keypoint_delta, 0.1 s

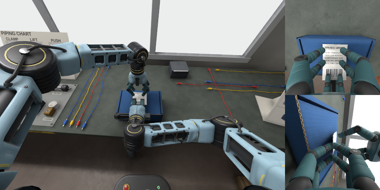R -18 466 325, 4 46 89, 2 -89 46, 0, tips 19 -4 130, 19 6 130, -19 5 130, -19 -5 130. L -22 460 401, 0 100 -1, 100 0 -2, 35, tips 19 26 131, 19 -26 131, -19 -26 131, -19 26 131. Base. Head 0 51. Camera 576, 0 77 63, 100 0 0

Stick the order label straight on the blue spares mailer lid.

R499499501502502498502502498t500526482i500461467m500460466r500536469 L506522500505499500496500501t500500500i500500500m500500500r500500500 B500500500
